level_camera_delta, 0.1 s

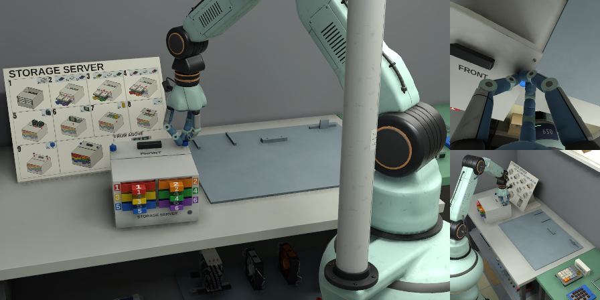R -82 620 1368, -1 100 0, 99 1 13, 13, tips 0 -16 147, 12 -10 146, 11 5 138. Base. Camera 763, 1 43 90, 100 -2 0

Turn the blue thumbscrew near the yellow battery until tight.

R504503498499501499487t500499500i501501500m498501500 B500500500
